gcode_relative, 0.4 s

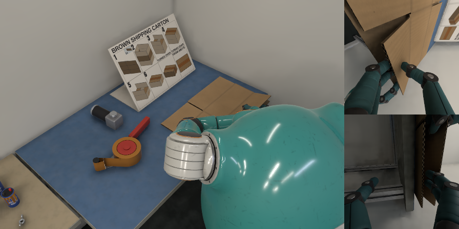R 456 -260 782, 81 58 11, -9 -6 99, 101, tips 0 -60 146, 12 58 147, -12 58 147. L 415 -159 857, 79 -2 -62, 61 21 77, 0, tips 0 6 144, 12 -8 147, -12 -9 146. Base. Camera -433 412 1786, 70 -20 -69, -28 -96 0

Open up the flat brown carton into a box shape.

T1 G91 G1 X12.6 Y8.5 Z-2.3 A0.0 B0.0 C0.0 S100.8
T2 G91 G1 X0.0 Y0.0 Z0.0 A0.0 B0.0 C0.0 S0.5
